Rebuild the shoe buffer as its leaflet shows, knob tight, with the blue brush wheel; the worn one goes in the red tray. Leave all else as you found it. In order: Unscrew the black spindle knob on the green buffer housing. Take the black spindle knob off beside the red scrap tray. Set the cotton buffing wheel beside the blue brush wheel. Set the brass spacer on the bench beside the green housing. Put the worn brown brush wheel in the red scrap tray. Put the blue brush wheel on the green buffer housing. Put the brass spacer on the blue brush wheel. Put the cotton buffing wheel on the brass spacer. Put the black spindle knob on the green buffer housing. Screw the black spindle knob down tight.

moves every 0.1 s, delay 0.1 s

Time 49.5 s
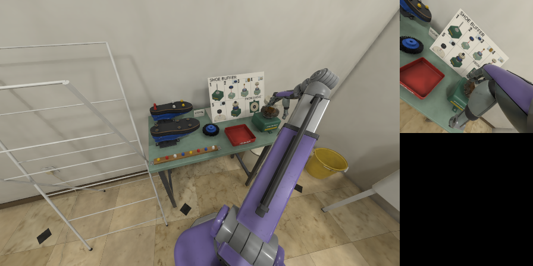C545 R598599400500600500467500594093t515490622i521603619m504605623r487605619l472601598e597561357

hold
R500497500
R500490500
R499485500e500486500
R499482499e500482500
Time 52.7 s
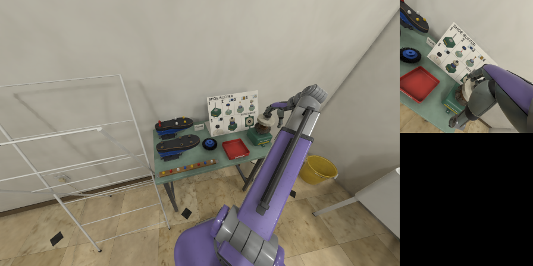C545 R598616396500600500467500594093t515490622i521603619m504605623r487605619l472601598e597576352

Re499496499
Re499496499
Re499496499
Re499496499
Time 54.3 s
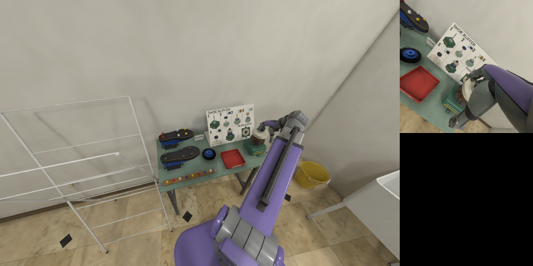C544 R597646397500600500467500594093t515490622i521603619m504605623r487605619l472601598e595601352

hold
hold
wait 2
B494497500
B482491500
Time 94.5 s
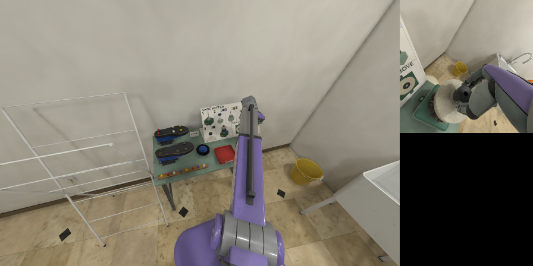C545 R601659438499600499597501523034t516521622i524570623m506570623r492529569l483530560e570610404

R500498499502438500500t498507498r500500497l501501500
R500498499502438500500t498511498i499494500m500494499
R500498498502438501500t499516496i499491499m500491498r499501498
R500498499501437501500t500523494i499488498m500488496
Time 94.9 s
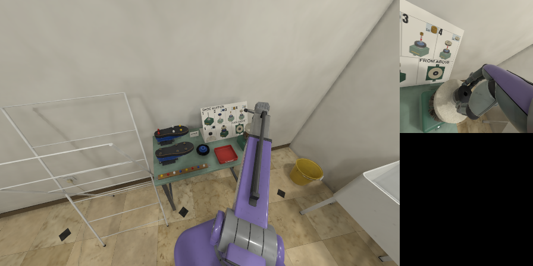C545 R601659438501600498540501592035t516520622i523570623m506571623r492529566l484531558e582611389

R500498499501437501500t499518495i499489497m500489496r499500497l500500499
R500498499501438501500t499514496i499492498m500492497
R501498499501437502500t499511498i499494499m499493498
R501498499500441502500t499512497i499493499r500500498
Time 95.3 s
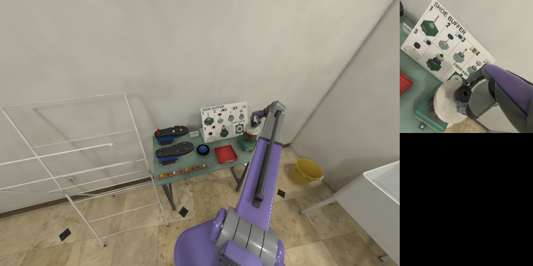C545 R601659438502600500459501591035t516521622i524570623m507571623r492529564l483531557e600610391

R501498499500460502500t499516496i499491498m499491497
hold
R500498500500496501500t498515497i499491499
R501498500t498516496i499491499
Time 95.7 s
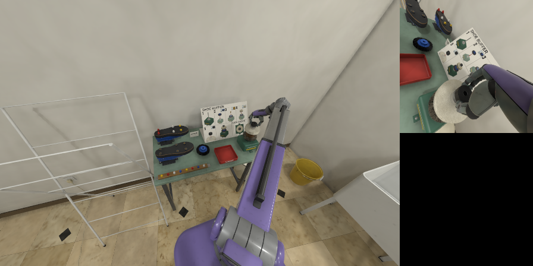C545 R601659438500600500423500564034t516521622i524570623m506571623r492529564l483531556e612610401

Rt498518495i499490498m500490497
Rt499509498i499495499m500495499r500500499
Rt500499500i500500499m499500500r500500501
Ri500501500m500501500r499500500
R500499500500501500500t500499500r500500499
R500499499500503500500t499499500i500501500m500501500r500500499
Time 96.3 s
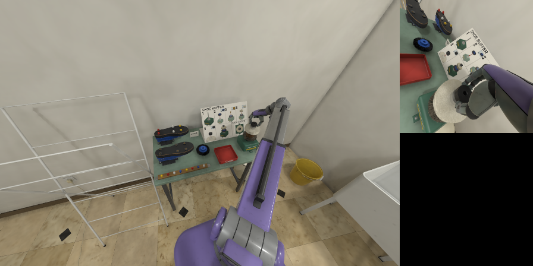C545 R601659438500600500423500564038t517519622i524572623m506572623r492529565l483531556e612610401

R500499499500506500500
R500499499500519500500t499495500i500505500m500505500r500500501l500500501
R500499500500539500500i499508500m500507500r499501505l500500502
R500499499500554500500t499497500r500501506l500500508
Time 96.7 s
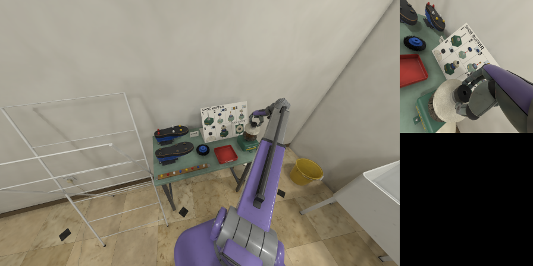C545 R601659438500600500435500576044t516517622i524575623m506576623r492529565l483531557e610610399

R499499499500561500500l500499508
R499499499501562500500i500501500r500500506l500501509
R499498499501562499500r499500505l500501505
R500498499501563498500r499501503l500502505
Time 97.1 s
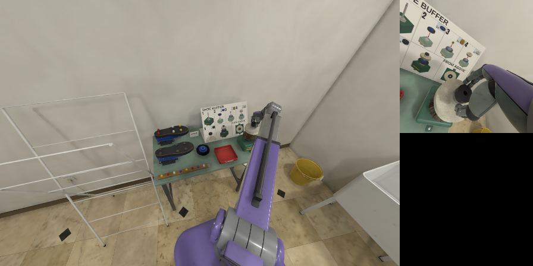C545 R601659438499600499509501600050t515515622i524580623m506580623r492529574l482531566e595611388

R500498500500562498500r500501502
R500498500500562498500r500501502
R500498500500562498500l500501502
R500498500500563498500r500501501
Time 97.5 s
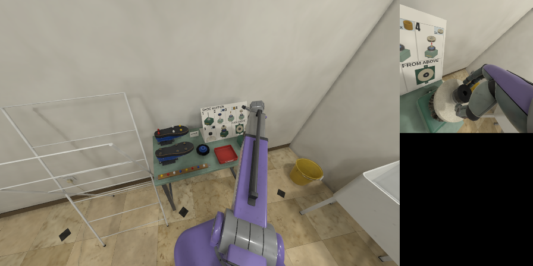C545 R601659438499600499580501561051t515515622i524580623m506580623r492531577l482532569e577611392

R500498500500563499500
R500499500499563499500
R500499499499564499500
R499499499499563499500
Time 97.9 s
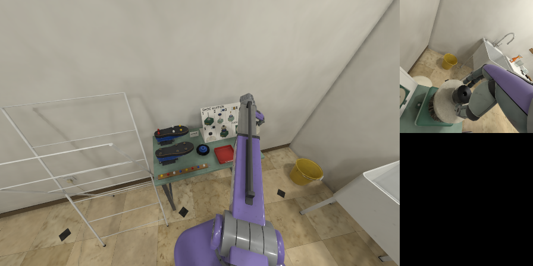C545 R602659438499600501598501481051t515515622i524580623m506580623r492532578l482533570e569610411

R500499499499563500500
R501500499500550500500
R501500499500527500500
hold
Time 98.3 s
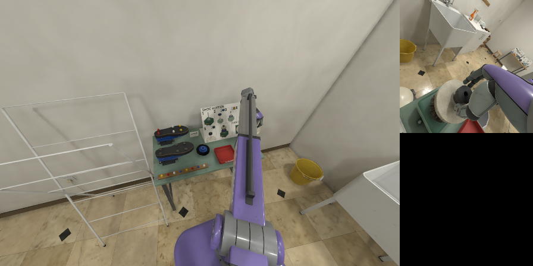C545 R602659438501600502561501420051t515515622i524580623m506580623r492532578l482533570e575610431

hold
hold
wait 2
Rt500503500i500496500m501496500
R500499499499499500500t500507500i500495500m501494500
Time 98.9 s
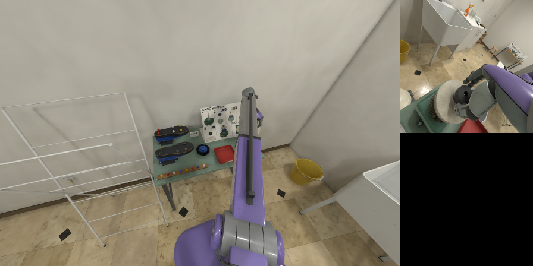C545 R602659437501600502558501419050t515515622i524580623m506580623r492532578l482533570e576610433

Rt500509500i500495500m500494500
Ri500495500m500494500
R500498499t500496500i500495500
R500498499500499500500t500501499i500498500m500497499r500500499
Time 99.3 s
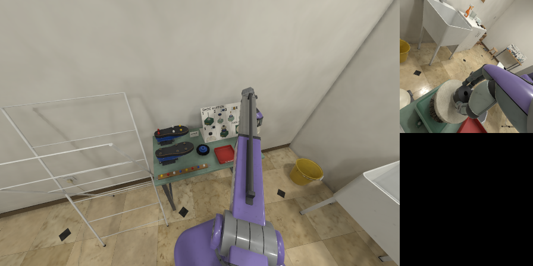C545 R602659438501600501559500419039t515520623i524575623m506573623r492532578l482533570e576610433

R500498499500496500500t501517495i499492499m499491497r500499496l501499498
R499498499499490501500t502527492i499488498m499486495l501499496
R500498499499473500500t501516496i499493499m500490497r500499496l502499496
R500498499500454500500t500519495i499490498m500487496r500499496l502500496
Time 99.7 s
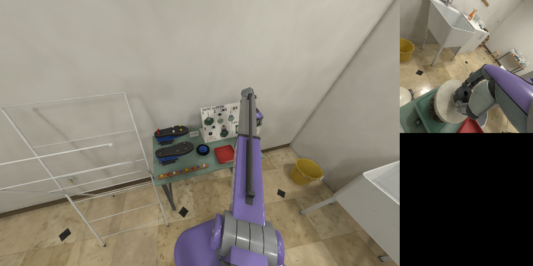C545 R601659438500600500563500423034t516521622i523570623m506571623r492531576l482532568e575610432

R500497499501442500500t501520494i499490498m500486496r500499496l502500496
R500498499500437500500t501522494i499489498r500499496l501499496
R500498499501438499500r500499496l500499496
R500498499501438500500t500523493r500499496l500499496
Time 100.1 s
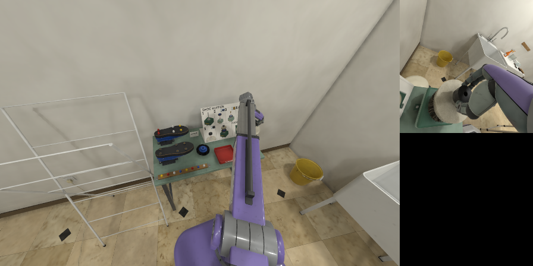C545 R602659438499600499600501492034t517521622i524569623m505570623r492530571l484531562e568610415

R499498499501438500500t499522494i499491498m500488496r500499496
R500498499501438500500t498518495i499492498m501489496r500499496l500500498
R500498499502438500500t498516496i499493499m501490497r500500496l500501498
R500498499502438501500t498515496i499494499m500490497r500500496
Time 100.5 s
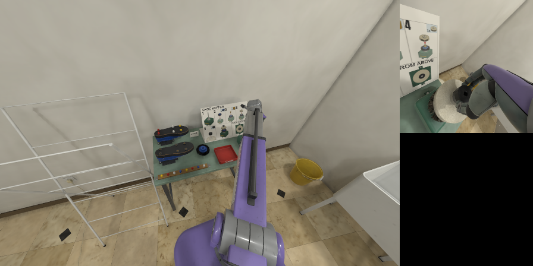C545 R601659438500600498573501568034t516521622i524570623m506570623r492528567l483530558e574610395

R500498499501438501500
R500498499501438501500t498514497m500490497r500500497
R500498499501438501500t498513497
R500498499501437502500m500491497
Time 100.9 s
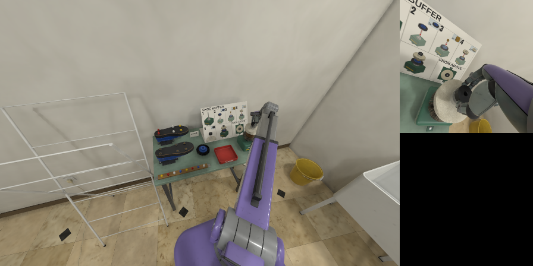C545 R601659438501600499499501600035t516521622i524570623m506571623r492528564l483531556e591610388

R500498499501437502500i499494499
R501498499500442502500
R501498499500461502500
R501498499500482501500
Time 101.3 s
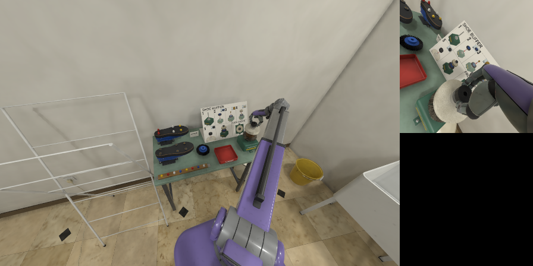C545 R601659438501600500428501570035t516521622i524570623m506571623r492528564l483531556e609610398

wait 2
R501498500
Rt499507499i499497500m500495499r500500499
Rt499500500i500499500m500501500r500500501
Rt500499500i500501500r499500500
R500499500500501501500r500500499
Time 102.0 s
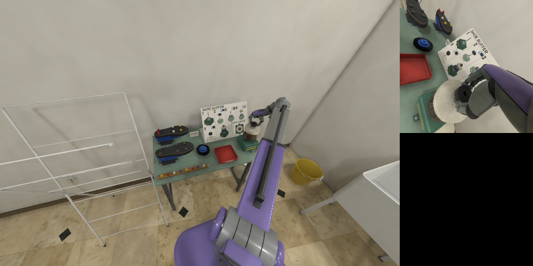C545 R601659438501600500423500563036t516521622i524571623m506571624r492528564l483531556e612610401

R500499499500503501500t500499500i500501500m500500499r500500499
R500499499500506500500t500499500m500501500
R500499499500519500500t500495500i500505500m500505500r500500501l500500501
R500499500500539500500t499494500i499508500m500508500r499501505l500500502
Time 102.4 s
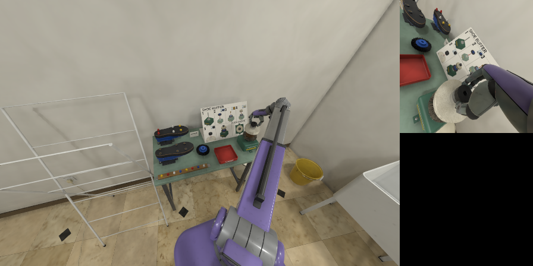C545 R601659438500600500425500566039t516519622i524573623m506573623r492528564l483531556e612610400

R500499499500555500500t499497500m500506500l499500507
R499499499500561500500r499503507l500499508
R499498499500562499500i500501500r500502507l500501507
R499498499501562499500r500501507l500501503
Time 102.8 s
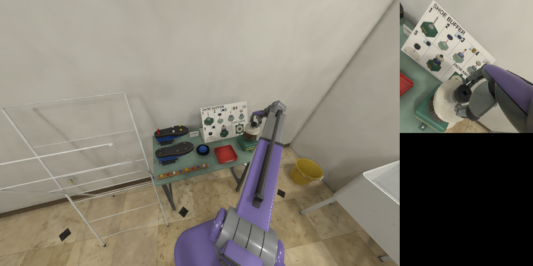C545 R601659438499600499469501595051t515514622i524580623m506580623r492529569l482531561e599610390

R500498500501562498500i500499500l500501502
R500498500501562498500l500501505
R500498500500562498500
R500498500500562498500
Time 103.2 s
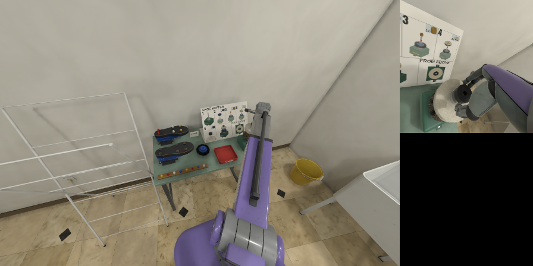C545 R601659438499600499558501581050t515515622i524580623m506580623r491531577l482532567e580610390

R500499500500563499500
R500499500500563499500
R500499499499563499500
R500498499498563499500l500500501
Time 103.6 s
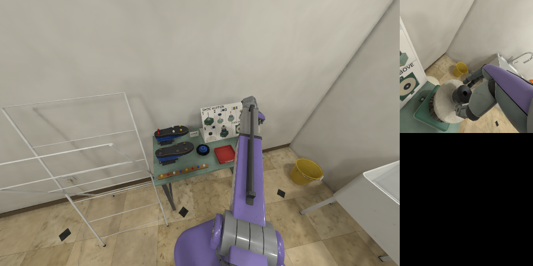C545 R601659438499600501597501523050t515515622i524580623m506580623r491531578l482532570e569610406

R499498499498563499500
R500499499499562500500
R501501499500549500500
R501501499500527500500
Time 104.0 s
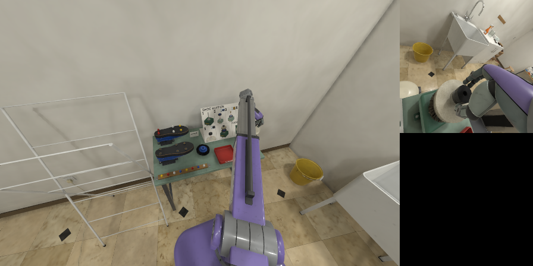C545 R601659438500600501582501443050t515515622i524580623m506580623r491531578l482532570e572610427

R500500499
hold
hold
hold
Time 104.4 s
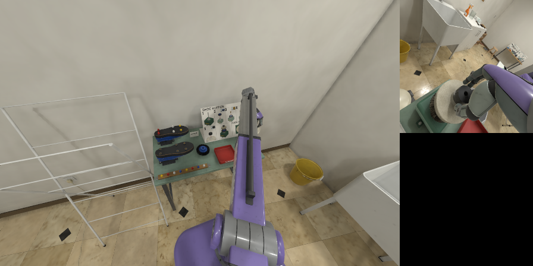C545 R602659438501600502558501419050t515515622i524580623m506580623r491531578l482532570e576610433

Rt500501500m500497500
Rt500505500i500497500m500494500
R500498499t500508500i500493500
R500498499500499500500t500508500i500496500m500494500
Rt500497500i500496500m500496500
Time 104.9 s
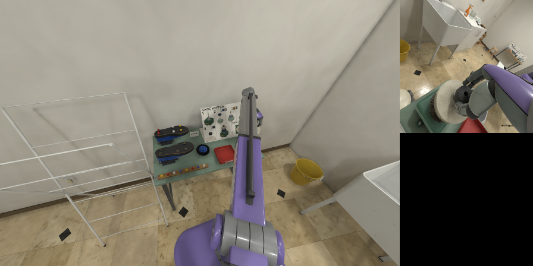C545 R602659438500600501558501419042t515519622i524577623m506575623r491531578l482532570e576610433

R500498498499497500500t500500499i500497500m500498499
R499497498499486500500t501513496i499491498m500493497r500500497l501500498
R499498499499471500500t502527492i499484497m500485495r500499496l502499496
R500498499500456500500t502531490i499483497m500483495r500499496
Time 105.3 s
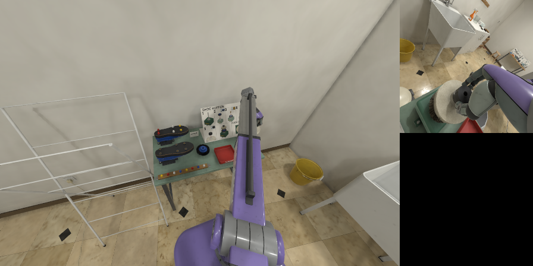C545 R601659438500600500568500427036t516520622i523571623m506571622r492531577l482532569e575610432

R500498499500445500500t502533488i498482496m499482494r500499496l502499496
R500498499500439500500t502535486i497482495m499482493r500499496l501499496
R499498499500437500500t502532489i498485496m499485494r500499496l501499496
R499498499501437500500t500525492i499488497m500488496r500499496l501500496
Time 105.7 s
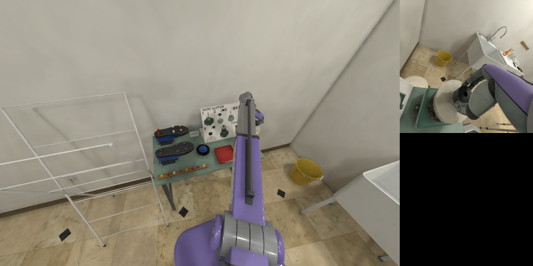C545 R602659438499600499598501480034t517520622i524569623m506569623r492530573l483531564e569610416

R499498499502437500500t499520494i499491498m500491497r500499496l501500497
R500498498502437500500t498514497i499493499m501493498r500499496l501500497
R500498498502438500500t498511497i499495499m500495498r500499496l500500498
R500498499501438500500t497508498i499495499r500500496
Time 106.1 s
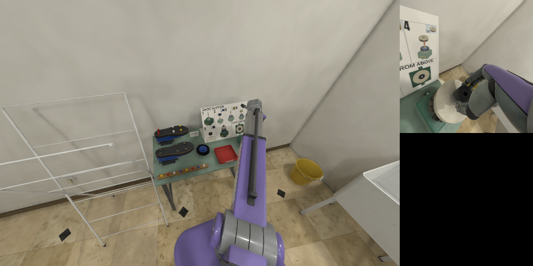C545 R601659438500600499574501568035t517520622i524570623m506570623r492528568l484530559e574610395

R500499499501438500500l500501499
R500499499501438501500t499513497i499492499m500492498
R501498499502441501500t501522494i499489498m500488496r500501498
R501495499502461501500t502527492i498486497m500485495r500501498
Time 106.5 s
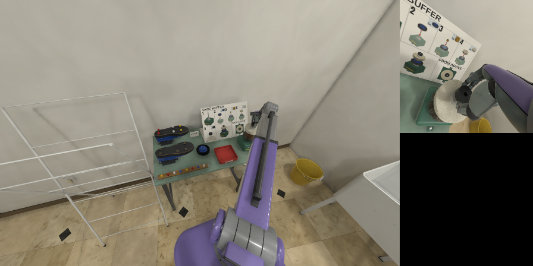C545 R601659438501600499500501600035t515520622i524570623m506571623r492528566l483531557e591610388

R501493499501482501500t502526492m500486495r500500497
R501493499t501526492i498486497m500485495
Rt501525493i498487498m499486496
Rt501523494i499488498m499487496
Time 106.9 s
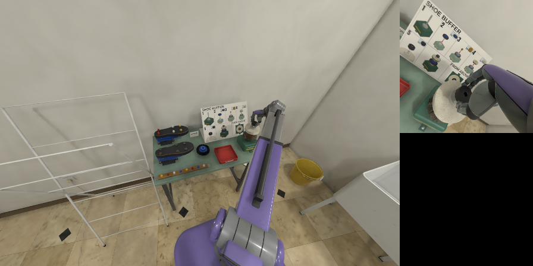C545 R601657438500600500475500597034t515520622i524569623m507570623r492529564l483531557e600609390

Rt501520494i499489498m499488496
Rt500515496i499492498m500491497
R499494499500501500500t500509498i499495499m500494498
R498485499500502500500t500507498i499496499m500495498
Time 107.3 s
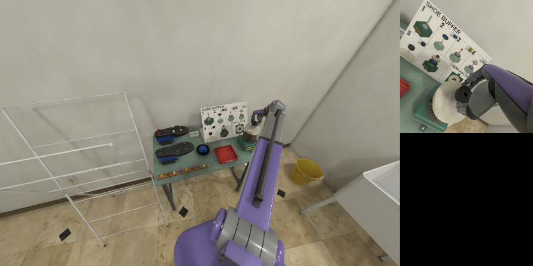C545 R601657438500600500476500597035t515520622i524570623m506570623r492529564l483531557e600609390

R494483500500505500500t500509498m500494498r499501499
R489489501500508500500t501514497i499494499m500492498
R484498502500512500500t502521495i498491498m500490497
R481504502500516500500t502526493i498488498m500487496
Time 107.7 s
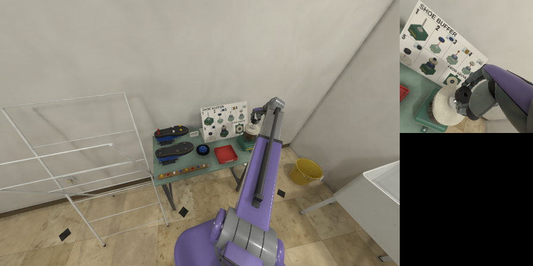C545 R598652439500600500483500599035t515519622i524569623m506570623r492529564l483531557e596605390

R478506503501519500500t502524493
R476506503501520500500t502523494r500500498
R475506502500520500500t502520495i499490498m499489496
R475507502500520500500t502517496i499492498m499490497
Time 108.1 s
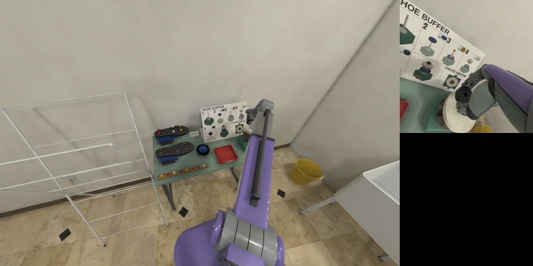C545 R590655440500600500509500600034t515520622i524569623m507570623r492529564l483531557e584607388

R475507503500520499500t502514497i499494499m499492498
R475507503500520499500t501512498i499495499m500493498
R475508503500521500500t501511498
R475509503500521500500i499495499m500493498
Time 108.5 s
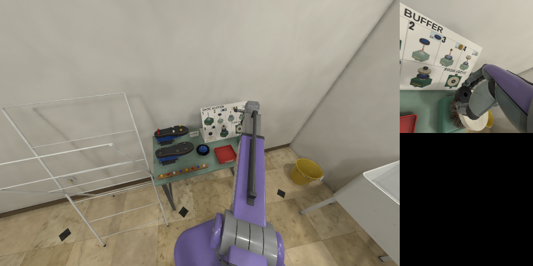C545 R580658441500600500535500594035t515519622i524569623m506570623r492529564l483531557e569609389

R475511503500521500500t501511498m500494498
R475515503500520500500
R476524502500520500500t501513497m500493497
R476534502500520500500t501514497i499494499
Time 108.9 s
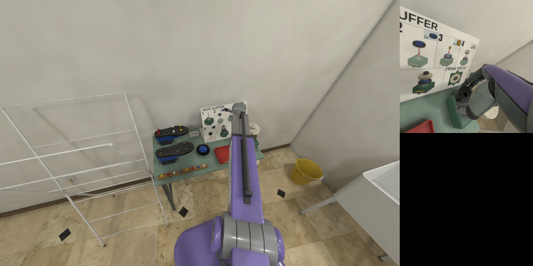C545 R571663442500600500560500580035t515519622i523569623m506570623r492529564l483531557e555613392

R478544502500518500500t501515497m500492498
R482551502500515500500t502518496i499492499m500491498
R487555502500511500500t502519495i499491498m500490497
R490558501500508500500
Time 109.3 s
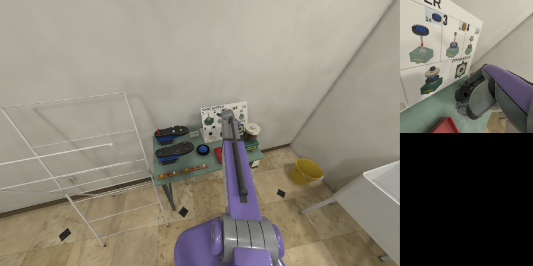C545 R563681443500600500576500564035t516520622i523569623m506570623r492529564l483531557e544627397

R495556500500505500500t501516496i499493499m499491497
R497553499t501514497
R499546499500501500500t501515497
R500537499t501514497m500492497
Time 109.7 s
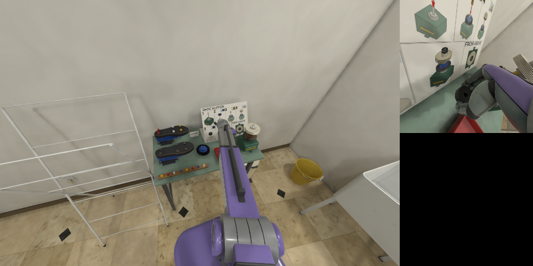C545 R561703444500600500580500560035t516520622i523569623m506570623r492529564l483531557e540646399

R500527500t501512498i499494499m500493498
R500518499t501511498i500495499
R500510499t501508498i500496499m500495498
R501504499t500507499i500498500m500496499r500500499l501500502
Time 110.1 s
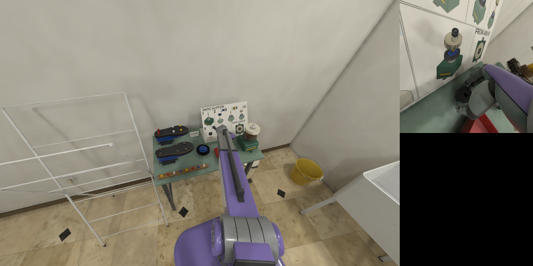C545 R561714444500600500580500559035t516519622i524569623m506570623r492529564l483531557e540657400

Rt500508499i499497500r500500501l501500503
Rt501512497i499495499m500494498r499500500
Rt501512498r499500499l500500501
Rt500508499i500497500m500496499r500500498
Rt500502500i500499500m500499500r500500499
R500498499t500499500i500501500m500501500r501500500
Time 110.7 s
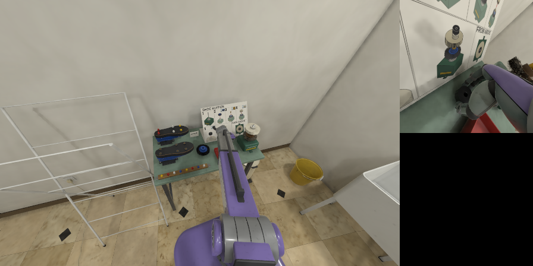C545 R561715444500600500580500559035t516519622i523569623m506570623r492529566l483531558e540658400

hold
R500496500t500499500i500501500m500501500
R500488500t500499500i500501500m500501500
R500477499t500497500i500503500m500503500
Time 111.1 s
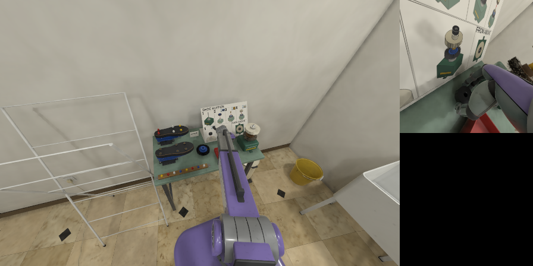C545 R561714444500600500580500559039t516517622i524571623m506572623r493529566l483531558e540657400

R501464499t500494500i500508500m500508500r499500503l500500503
R502453499t500492500i500512500m500510500r499501505l500500506
R504445499500499500500t500492500i500511500m500510500r499501505l500500504
R506442499t499496500l500501508
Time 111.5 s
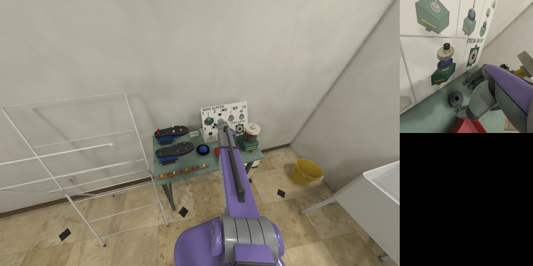C545 R561704444500600500580500559048t516513622i524576623m506577623r492529568l483531559e540647399

R509442498500498500500t499500500r499501503l500501506
R513442498500497500500t500502500r500501503l500501506
R519443497500496500500r500501503
R524446496500495500500r500501503
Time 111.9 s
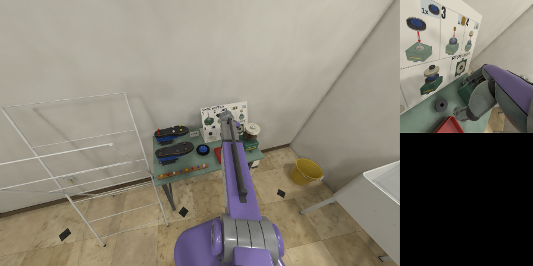C545 R563682443500600500579500561061t515509622i524585623m506585623r492530574l482531567e543627398

R531449495500494500500l500501502
R539455494500492500500l500501502
R547466493500491500500
R552476492500489500500
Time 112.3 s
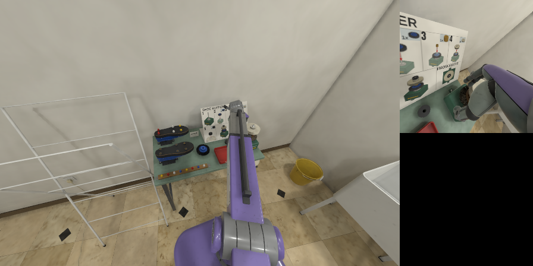C545 R575659442500600500574500568060t515510622i524585623m506585623r492532578l482532570e554611395

R551488492500489500500
R547496493500490500500
R537500494500493499500
R526501496501495499500
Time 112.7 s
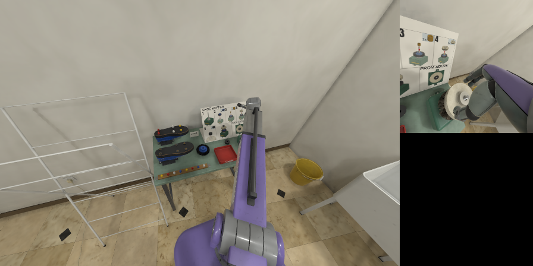C545 R595653439499600500563501578060t515510622i524585623m506585623r492532578l482532570e573606391

R513500497
hold
R500499499500500500500
hold
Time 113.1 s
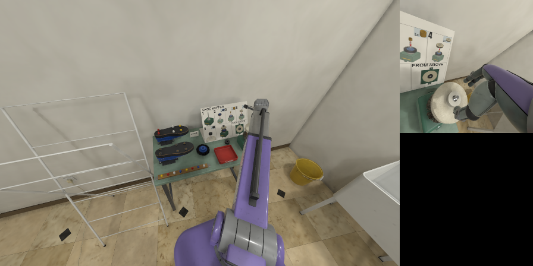C545 R602654438500600500559500580060t515510622i524585623m506585623r492532578l482532570e579606390

hold
R500514500t500502500i500501500m500498500
R500527500t500506500i500497500m500495500
R500531500t500509500i500493500m500491500
R500524500t499511500i500491500m500490500
